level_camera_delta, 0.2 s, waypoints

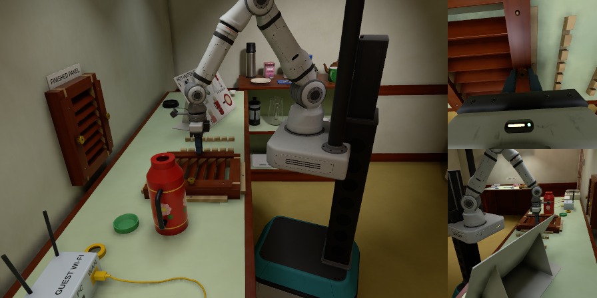R -113 528 1075, 0 100 0, 4 0 100, 25. Base. Camera 1401, -1 44 90, 100 3 0

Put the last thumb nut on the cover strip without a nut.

R500503500500518500475 B500500500
